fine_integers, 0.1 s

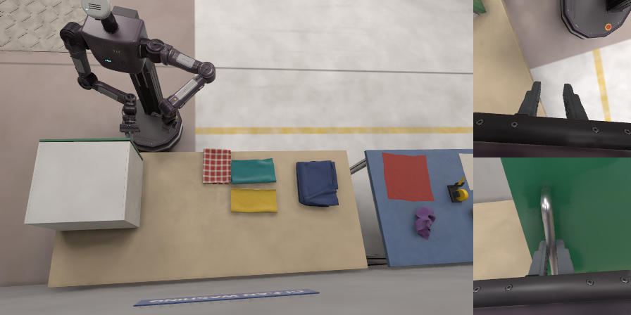R 508 123 1001, 94 20 -26, 21 -98 0, 12. L 372 334 1021, -2 -9 -100, -99 17 0, 33. Base. Camera 1082 690 2686, -34 5 -94, -16 98 10
50779,12314,100058,-23881,-2468,-18239,1177,37206,33415,102094,19787,-23476,826,3293,0,0,0

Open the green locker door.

50098,12154,100068,-23853,-2560,-18197,48,37156,33418,102121,19794,-23484,826,3293,-3,-5,0
